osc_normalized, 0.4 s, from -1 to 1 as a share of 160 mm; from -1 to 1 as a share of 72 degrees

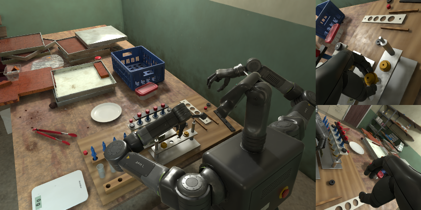R 501 -293 270, 23 25 -94, 63 70 34, 40, tips 14 20 124, 24 75 126, 6 75 125, -10 40 66, -21 39 59. L 439 -21 126, -6 5 -100, -84 53 8, 27, tips 15 -26 124, 23 -68 125, 6 -67 125, -10 -43 56, -22 -42 51. Base. Camera -122 467 886, 66 -42 -62, -53 -85 1

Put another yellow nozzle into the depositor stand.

[0.000, 0.000, 0.000, 0.000, 0.000, 0.000, 0.16, 0.000, 0.000, 0.000, 0.000, 0.000, 0.000, 0.000, 0.000, 0.000, 0.000, 0.000, 0.000, 0.000, 0.000, 0.000, -0.001, -0.002, -0.009, 0.000, 0.000, 0.000, 0.75, 0.000, -0.029, -0.005, 0.000, 0.010, 0.001, 0.000, 0.008, -0.001, 0.003, 0.000, -0.006, 0.000, 0.000, 0.000, 0.000, 0.000, 0.000]
